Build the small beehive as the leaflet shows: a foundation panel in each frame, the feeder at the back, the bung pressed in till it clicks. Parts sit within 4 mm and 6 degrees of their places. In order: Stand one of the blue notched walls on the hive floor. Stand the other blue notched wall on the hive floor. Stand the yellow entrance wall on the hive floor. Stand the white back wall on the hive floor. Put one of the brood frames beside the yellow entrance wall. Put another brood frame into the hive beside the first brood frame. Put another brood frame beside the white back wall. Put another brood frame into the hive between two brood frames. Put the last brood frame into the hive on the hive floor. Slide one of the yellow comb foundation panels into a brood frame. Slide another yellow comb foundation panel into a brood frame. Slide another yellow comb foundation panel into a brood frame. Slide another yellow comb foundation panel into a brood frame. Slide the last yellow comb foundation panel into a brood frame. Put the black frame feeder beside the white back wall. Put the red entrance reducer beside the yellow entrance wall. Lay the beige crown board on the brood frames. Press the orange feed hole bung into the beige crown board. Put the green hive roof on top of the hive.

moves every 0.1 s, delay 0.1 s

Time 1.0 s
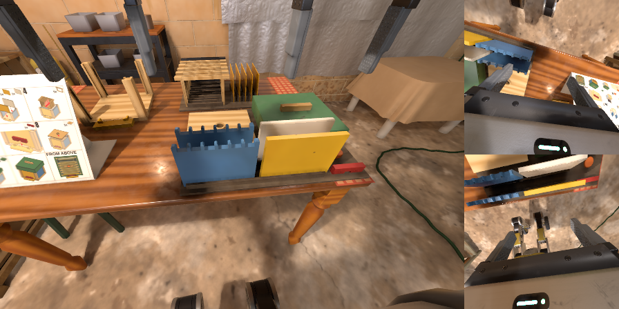C545 R537525315500600500599500517110e598483279 L459524310500600500402500483110e407483262 E490545

hold
R500499500 L500499500
R500495500e500494500 L500495500e500494500
R500489500e500488500 L500489500e500488500
R500483500e500483500 L500483500e500483500
R500479500e500481500 L500479500e500481500
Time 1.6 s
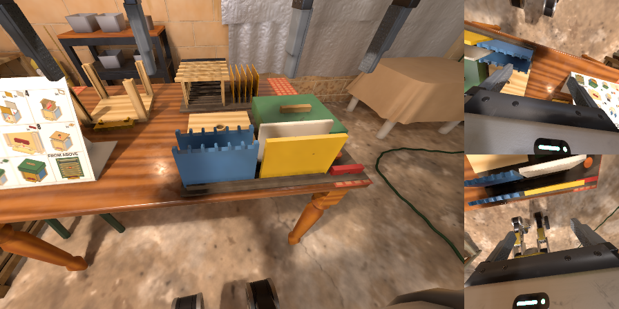C545 R537525315500600500599500517110e598483279 L459524310500600500402500483110e407483262 E490545

R500475500e499479500 L500475500e501479500
R500476500e499479500 L500476500e501479500
R500478500e499479500 L500478500e501479500
R500481500e500480500 L500481500e500480500
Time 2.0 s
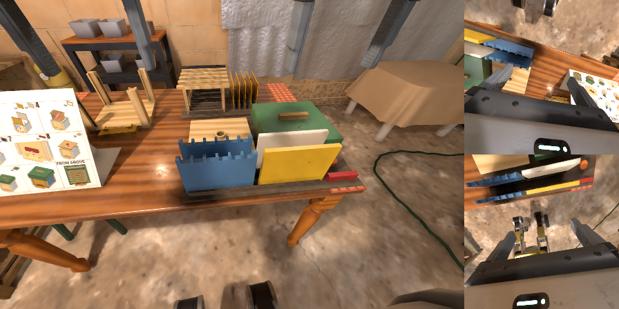C545 R537523315500600500599500517110e598483279 L459522310500600500402500483110e407482262 E490545

R500481500e500480500 L500481500e500480500
R500480500e500480500 L500480500e500480500
R500480500e500480500 L500480500e500480500
R500480500e500480500 L500480500e500480500
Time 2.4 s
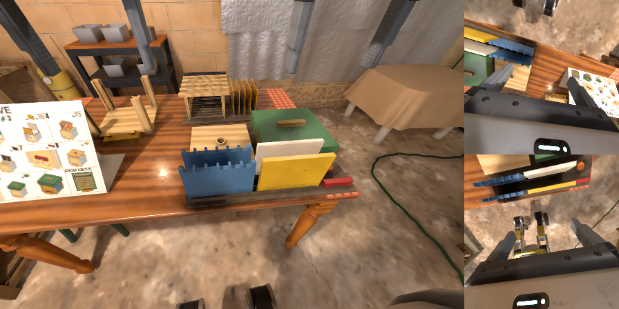C545 R537523315500600500599500517110e598482279 L459522310500600500402500483110e407482262 E490545

R500481500e500480500 L500481500e500480500
R500481500e500480500 L500480500e500480500
R500480500e500480500 L500480500e500480500
R500479500e500480500 L500480500e500480500
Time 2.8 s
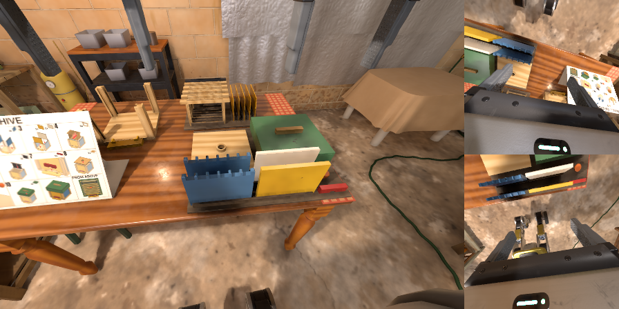C545 R537523315500600500599500517110e598482279 L459522310500600500402500483110e407482262 E490545

R500480500e500480500 L500481500e500480500
R500480500e500480500 L500480500e500480500
R500480500e500480500 L500480500e500480500
R500481500e500481500 L500481500e500481500
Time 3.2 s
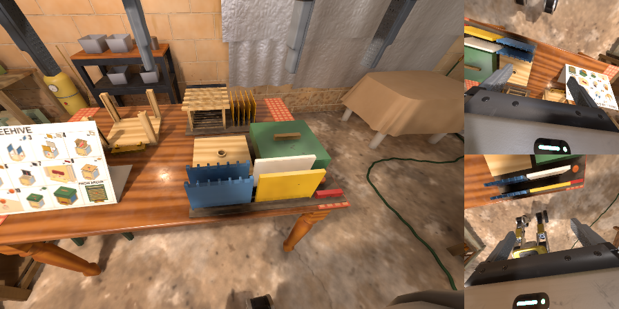C545 R537523315500600500599500517110e598482279 L459522310500600500402500483110e407482262 E490545

R500482500e500481500 L500481500e500481500
R500483500e501481500 L500482500e499481501
R500485500e502481501 L500485500e498481501
R500490500e501486501 L500491500e498486500
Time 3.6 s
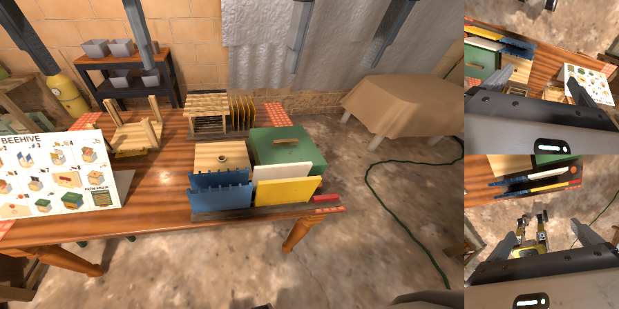C545 R537524315500600500599500517110e598483279 L459523310500600500402500483110e407482262 E490545

R500496500 L500496500
hold
hold
hold
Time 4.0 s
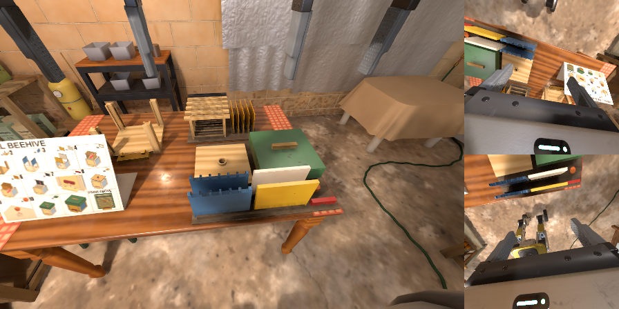C545 R537525315500600500599500517110e598483279 L459524310500600500402500483110e407483262 E490545

hold
hold
B508500493
B523500479
B538499466
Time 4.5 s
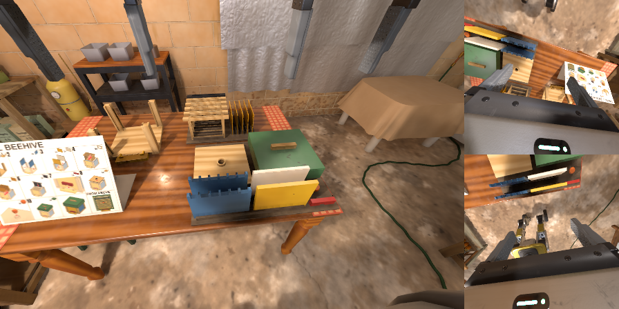C545 R537525315500600501599500517110e598483279 L459524310500600501402500483110e407483261 E490545

B546498460
R501501502 L501501503 B545498461
B535499469
B519500483
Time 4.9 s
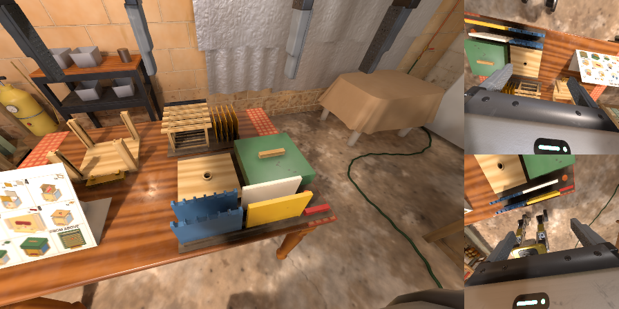C545 R537525315500600500599500517110e598483277 L459524310500600500402500483110e407483258 E490545

R499498497 L499499496 B504500494
R499498497 B498500494
B498500487
B499500478
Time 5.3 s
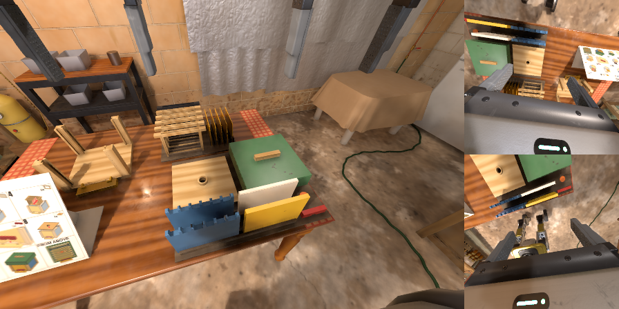C545 R537525315500600500599500517110e598483280 L459524310500600500402500483110e407483262 E490545

B500500470
L501499500 B501500464
R501500499 L501499500 B501500458
B500500451
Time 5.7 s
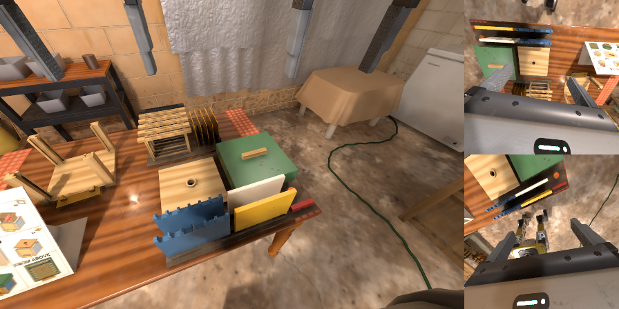C545 R537525315500600500599500517110e597483280 L459524310500600500402500483110e406483260 E490545

B500500445
B500500440
B500500435
B500500431
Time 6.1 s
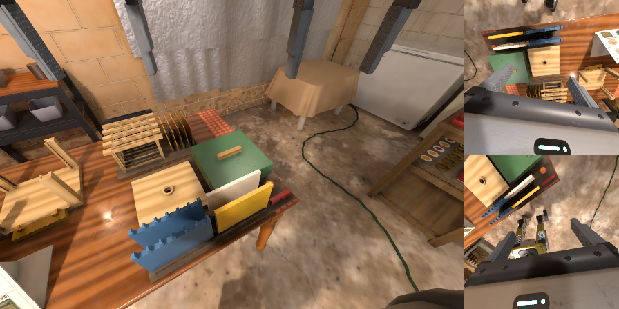C545 R537525315500600500599500517110e597483281 L459524310500600500402500483110e406483260 E490545

L501500500 B500500427
B500500424
B500500422
B500500420
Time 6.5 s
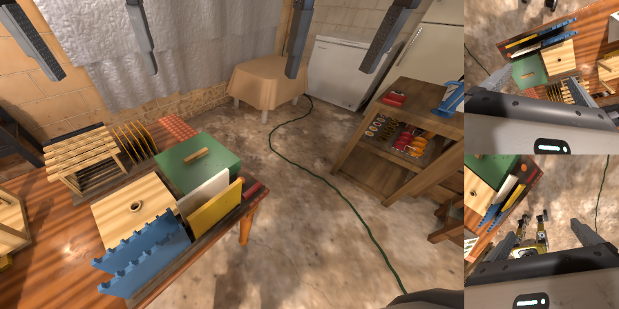C545 R537525315500600500599500517110e597483282 L459524310500600500402500483110e406483259 E490545

B500500418
B500500417
R501500499 B500500417
B500500418
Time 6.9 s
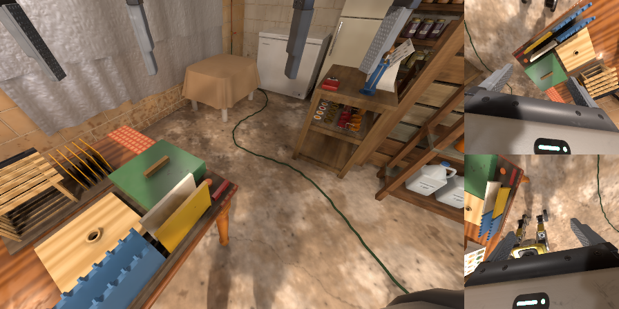C545 R537525315500600500599500517110e596483282 L459524310500600500402500483110e406483259 E490545

B500500420
B500500422
B500500425
B500500428
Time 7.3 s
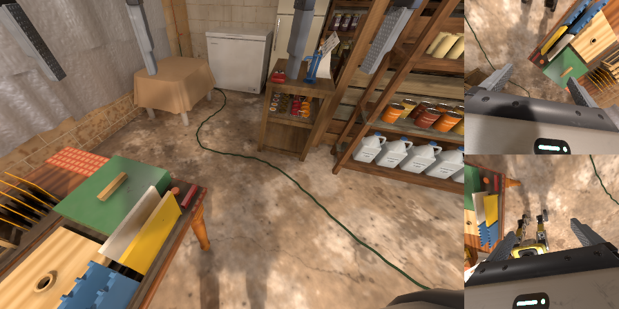C545 R537525315500600500599500517110e597483281 L459524310500600500402500483110e406483259 E490545

B500500431
B500500436
B500500441
R499499500 B500500446
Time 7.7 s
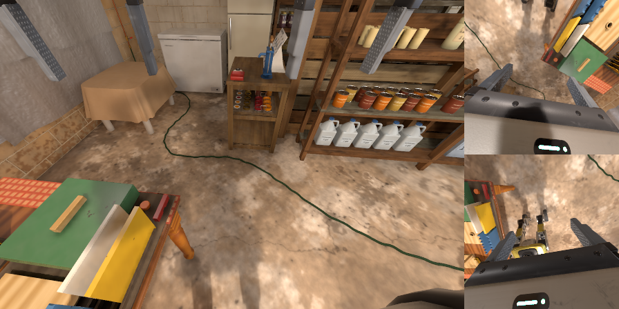C545 R537525315500600500599500517110e597483281 L459524310500600500402500483110e406483260 E490545

B500500452
R499500500 L499500500 B500500458
B500500465
B500500472
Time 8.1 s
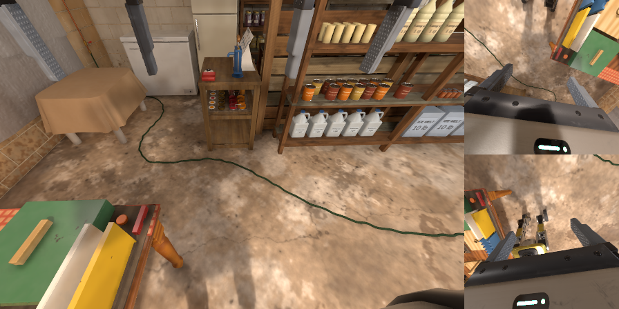C545 R537525315500600500599500517110e597483280 L459524310500600500402500483110e406483261 E490545

B500500479
B500500486
R499500501 L499500499 B500500493
B496500494
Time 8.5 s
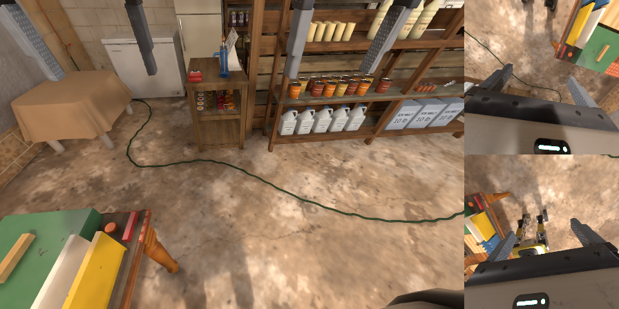C545 R537525315500600500599500517110e598483279 L459524310500600500402500483110e407483262 E490545

B485500487
B472501475
L502498497 B459502464
R502499497 B449502455
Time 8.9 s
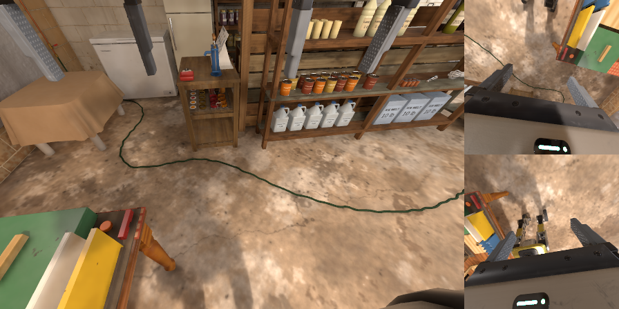C545 R537525315500600500599500517110e597483282 L459524310500600500402500483110e406483262 E490545

R501499498 B443502448
L501500499 B440503445
B439503445
B442503447
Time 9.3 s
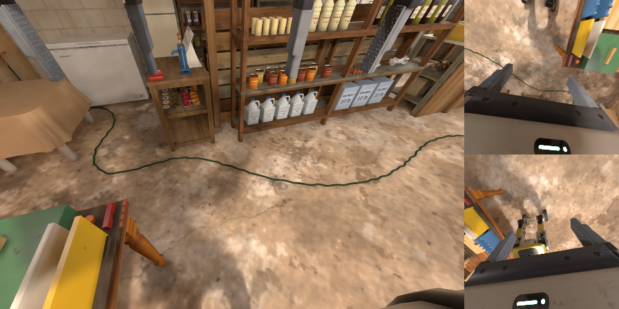C545 R537525315500600500599500517110e596483284 L459524310500600500402500483110e405483263 E490545

B448503452
B457502460
B468501470
R499501502 B480500482
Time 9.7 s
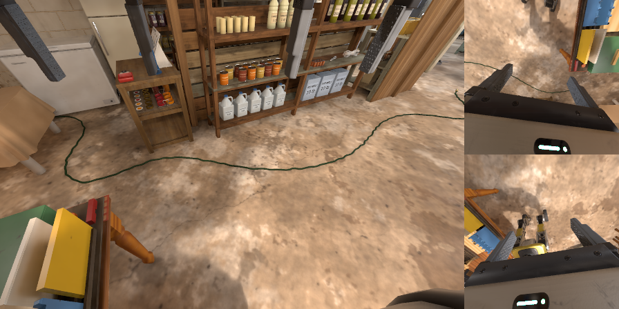C545 R537525315500600500599500517110e597483282 L459524310500600500402500483110e406483263 E490545

B493500493
R498501503 L498501502
hold
hold
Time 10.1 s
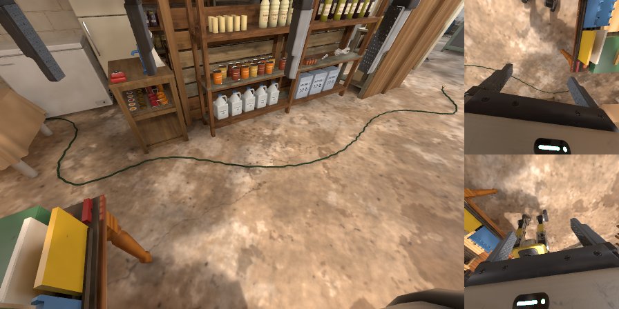C545 R537525315500600500599500517110e598483279 L459524310500600500402500483110e407483262 E490545

R501499498
hold
hold
hold
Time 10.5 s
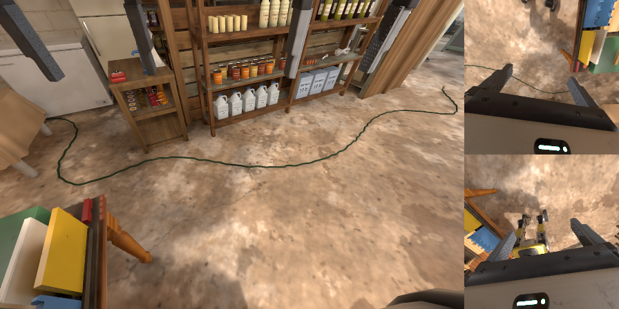C545 R537525315500600500599500517110e598483279 L459524310500600500402500483110e407483262 E490545

hold
B499500501
B492500508
B478500519
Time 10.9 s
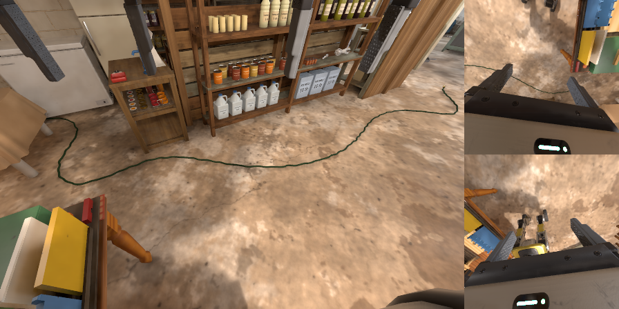C545 R537525315500600500599500517110e598483279 L459524310500600500402500483110e407483262 E490545

B464499531
B452498541
R499499498 L500499497 B445498549
B441497552
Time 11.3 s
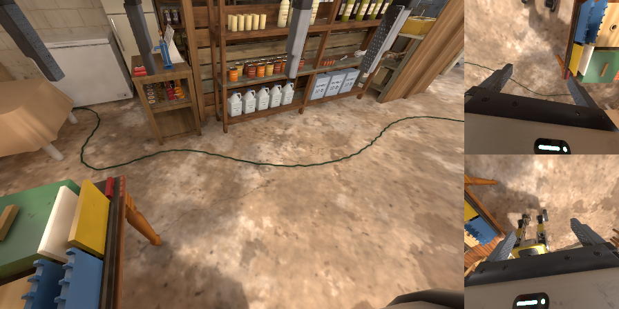C545 R537525315500600500599500517110e599483280 L459524310500600500402500483110e407483267 E490545

B442497552
B445497548
B453498542
B464499533
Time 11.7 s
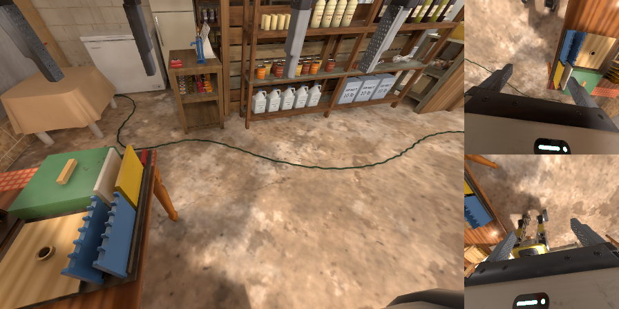C545 R537525315500600500599500517110e598483281 L459524310500600500402500483110e407483266 E490545

R501501502 B477499521
hold
L501501503
hold
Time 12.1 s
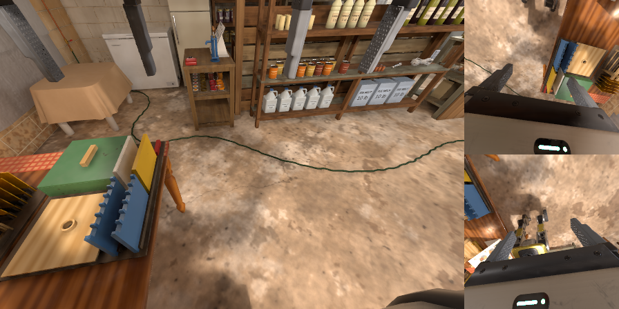C545 R537525315500600500599500517110e598483280 L459524310500600500402500483110e406483262 E490545

hold
R500499498
hold
hold
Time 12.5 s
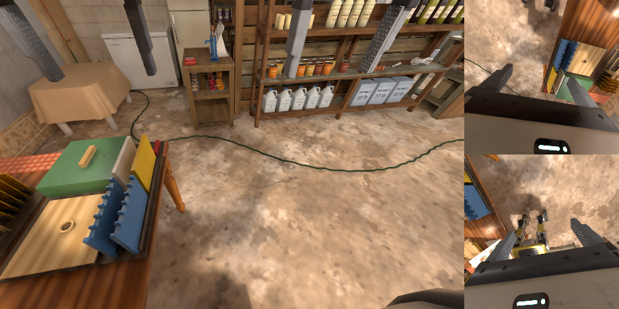C545 R537525315500600500599500517110e598483279 L459524310500600500402500483110e407483262 E490545

hold
hold
E502500
E517497
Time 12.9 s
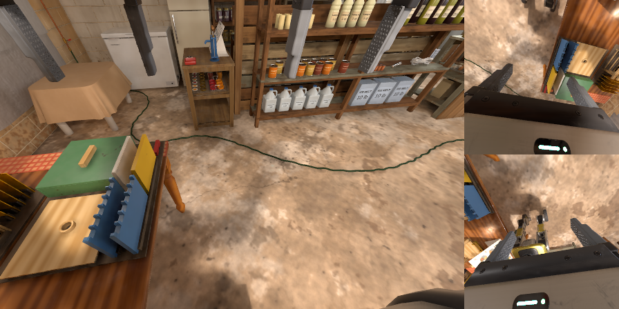C545 R537525315500600500599500517110e598483279 L459524310500600500402500483110e407483262 E490545

E544492
E578486
E608481
E628478
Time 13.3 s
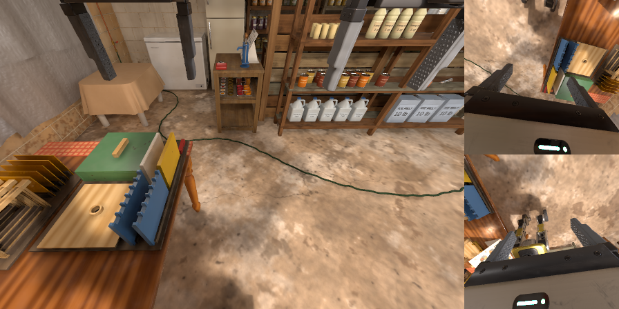C543 R554526305500600500600500496110e606484257 L477525317500600500400500504110e416484281 E503543

E635477
E627478
E605481
E572487
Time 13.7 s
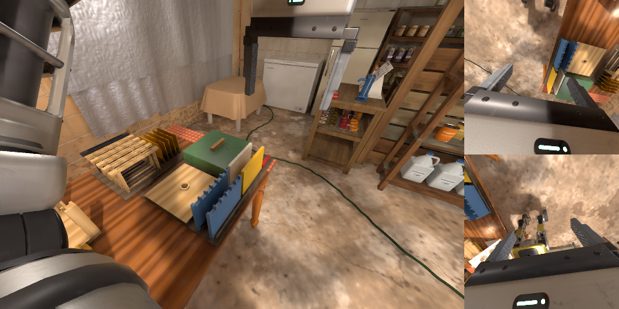C537 R587528264500600500582500443110e605486196 L528527316500600500418500557110e457486318 E535537

hold
hold
hold
hold
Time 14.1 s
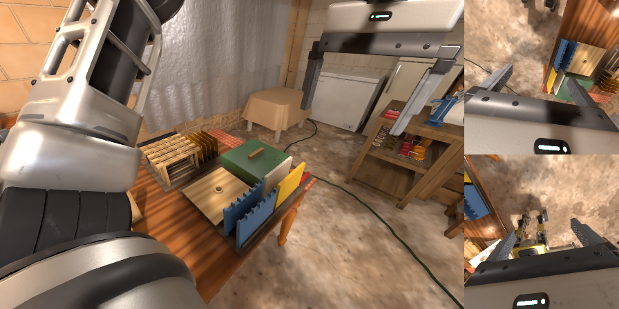C535 R592529248500600500570500429110e597487177 L544528310500600500430500571110e474487325 E546536

hold
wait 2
L495510506500500500460
L490521513500500500460
L485531519500500500460
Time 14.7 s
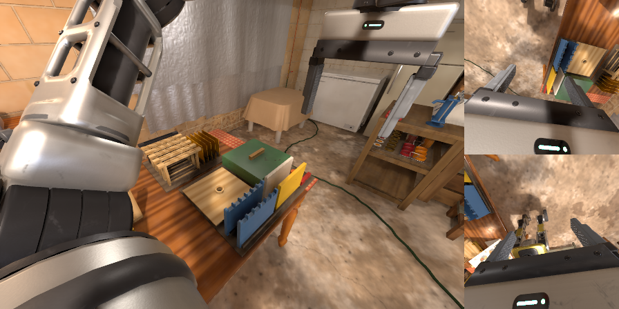C535 R592529248500600500570500428110e597487177 L542531311500600500430500572083e474487326 E546535

L482538522500500500470
L482541523e478520514
L483542522e479519512
L483542521e481521512
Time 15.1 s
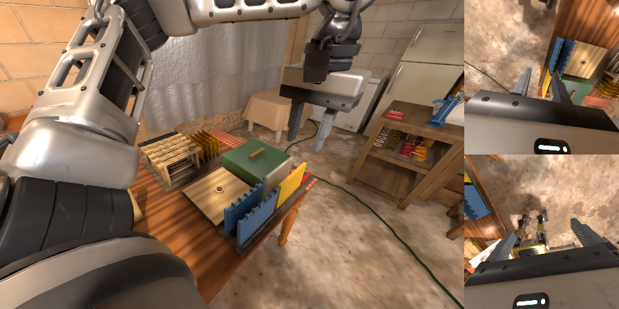C535 R592528248500600500570500428110e597487177 L535547321500600500430500571040e465495333 E546535

L483543521e482522511
L484543520e483522509
L485543519e484522508
L484543520e485522507
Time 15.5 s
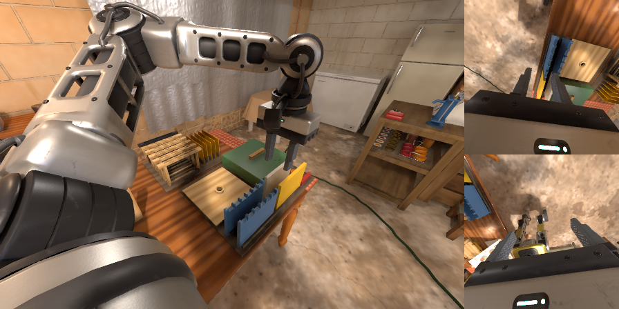C535 R592528248500600500570500428110e597487177 L528567330500600500430500572040e457505337 E546535

L484543520e486520505
L484543520
L484543520
L484543520e487527504
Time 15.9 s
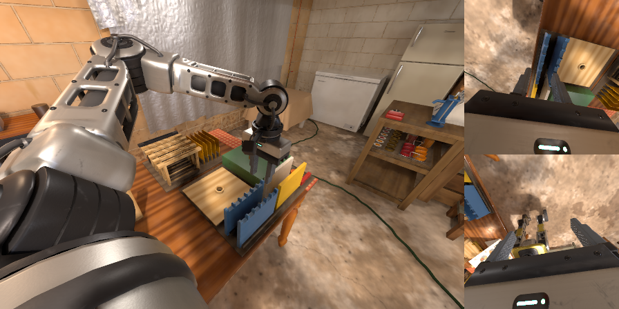C535 R592528248500600500570500428110e597487177 L521586338500600500430500572040e451515340 E546535

L484543520
L484541520
L485538519e492523501
L487532516e492518500
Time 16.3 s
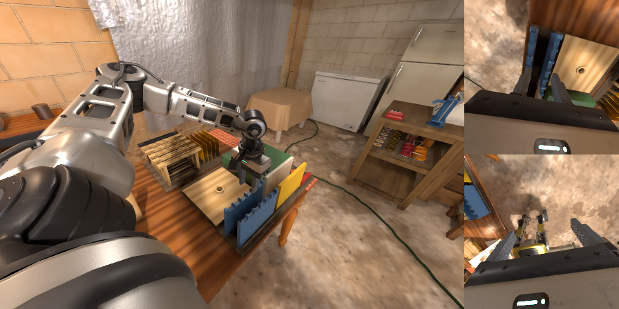C535 R592528248500600500570500428110e597487177 L513605347500600500430500572040e446525341 E546535

L490525513
L495517508
L498511503
L499505501
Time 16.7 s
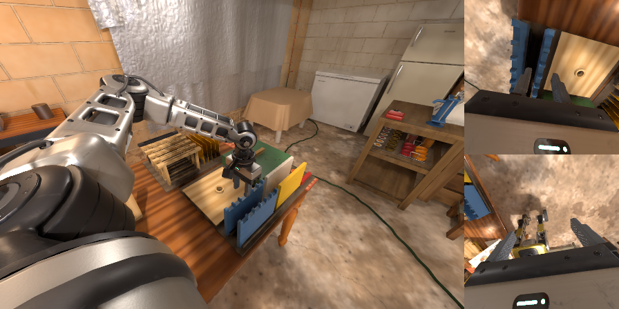C535 R592528248500600500570500428110e597487177 L510614352500600500430500572040e444530341 E546535

hold
hold
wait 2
L501510499
L502521499
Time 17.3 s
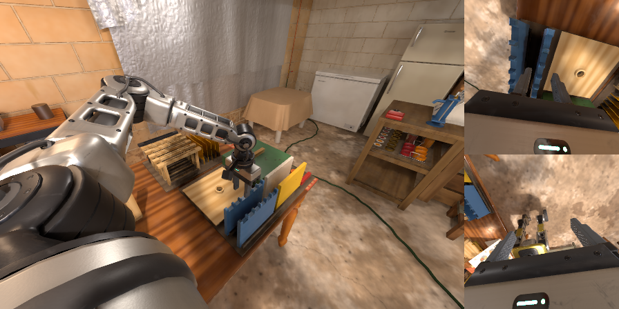C535 R592528248500600500570500428110e597487177 L510615352500600500430500571040e444531341 E546535

L501527500
Re501500500 L500527500e507514502
L500524500e506514501
L500520500
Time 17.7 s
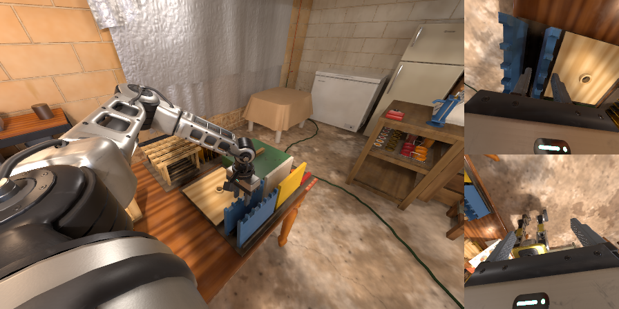C535 R592528248500600500570500428110e597487177 L510627352500600500430500571040e448535342 E546535

L501514500
L500509500
hold
L499501500
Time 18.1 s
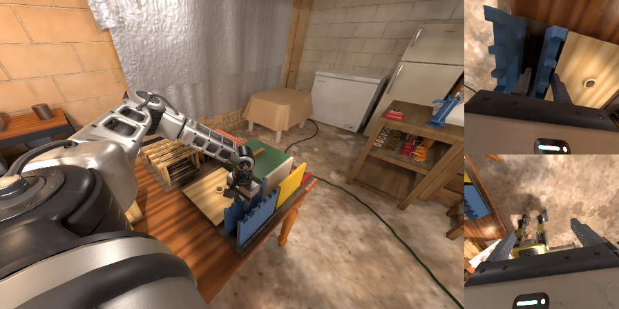C535 R592529248500600500570500428110e597487177 L510633352500600500430500572040e450539343 E546535

L500500500500500500460
hold
hold
hold
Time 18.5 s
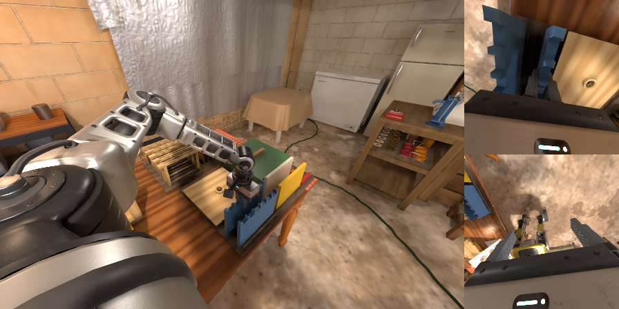C535 R592529248500600500570500428110e597487177 L510633352500600500430500572014e450539343 E546535

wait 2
L500488500
L500475500
L501464500
L498458500500499500500
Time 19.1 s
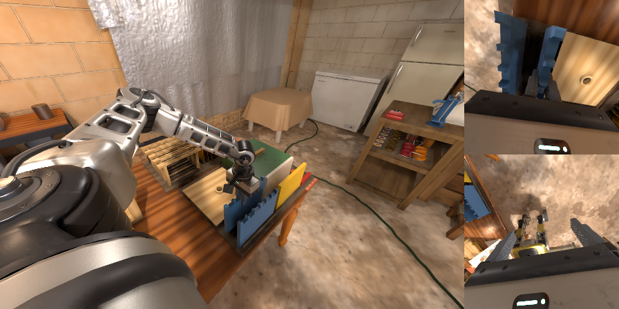C535 R592529248500600500570500428110e597487177 L510626352500600500430500572014e448537342 E546535

L484461503500494500500
L468470506500488500500
L456480508500484500500
L452486509500482500500
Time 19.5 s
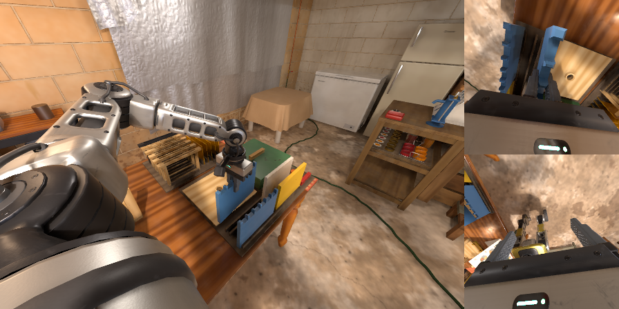C535 R592529248500600500570500428110e597487177 L501611354500600500422500562014e436533339 E546535

L451489509500481500500
L450489509500481500500
L450488509500481500500
L450488509500482500500
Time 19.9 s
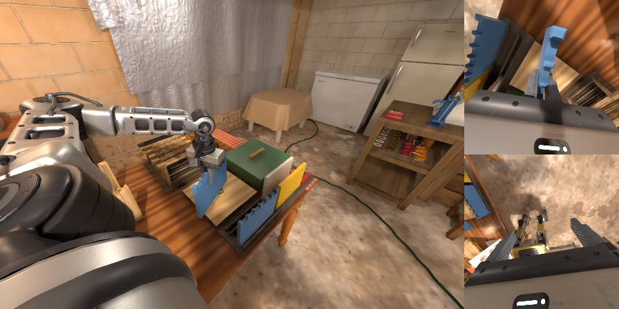C535 R592529248500600500570500428110e597487177 L479606358501600500407501537014e417537327 E546535

L451487509500482501500e473515469
L451487509500481501500
L451487509500481500500
L450487509500481500500
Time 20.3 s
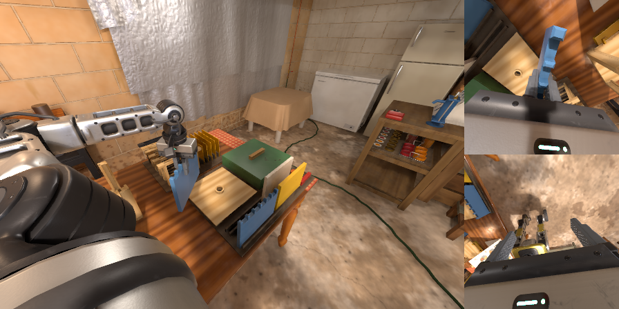C535 R592529248500600500570500428110e597487177 L457600361500600500400500509014e405542314 E546535

L450487509500481501500
L450487509501482501500e491507482
L450486509501482501500e493508484
L450486509500481500500
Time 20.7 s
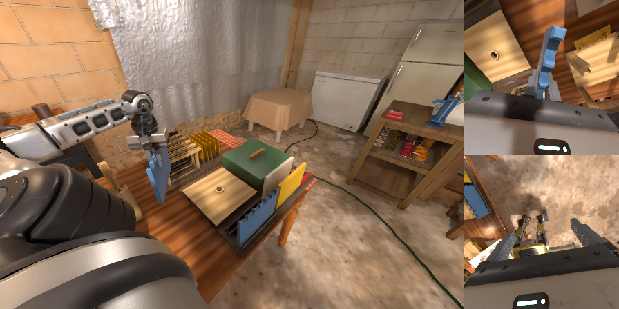C535 R592528248500600500570500428110e597487177 L434594365500600500402500481014e399546304 E546535

L451488509500481500500
L451490509500481501500
L450491509500482501500
L451492509501482500500
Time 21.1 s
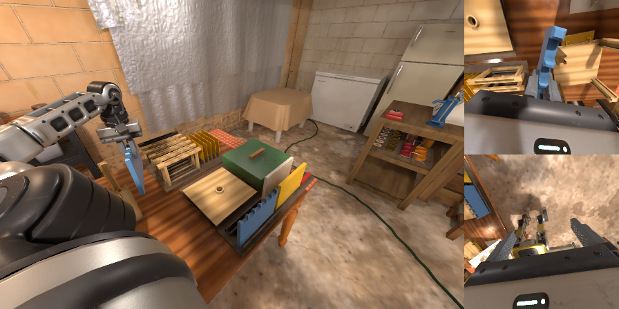C535 R592529248500600500570500428110e597487177 L412590369500600499412500453014e397546300 E546535

L452495509501482501500
L454497509500483501500
L461498508500485501500
L469498507501488501500
